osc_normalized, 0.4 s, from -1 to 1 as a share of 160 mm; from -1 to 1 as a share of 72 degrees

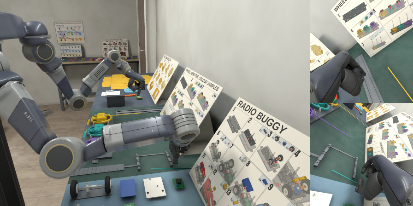R 587 -176 38, 0 9 -100, 22 97 9, 5, tips 18 32 106, 18 62 108, 7 43 74, -10 40 66, -21 39 59. L 507 333 123, 0 0 -100, -100 1 0, 0, tips 21 -44 80, 18 -47 124, 6 -43 75, -10 -40 66, -22 -39 60. Base. Camera 425 -783 473, 15 93 -34, 99 -16 -2

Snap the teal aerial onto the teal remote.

[0.060, -0.029, -0.080, 0.000, -0.002, -0.005, 0.88, 0.000, 0.000, 0.000, 0.000, 0.000, 0.000, 0.000, 0.000, 0.000, 0.000, 0.000, 0.000, 0.000, 0.000, 0.000, 0.000, 0.000, 0.000, 0.000, 0.000, 0.000, 1.00, 0.000, 0.000, 0.000, 0.000, 0.000, 0.000, 0.000, 0.000, 0.000, 0.000, 0.000, 0.000, 0.000, 0.000, 0.000, 0.000, 0.000, 0.000]
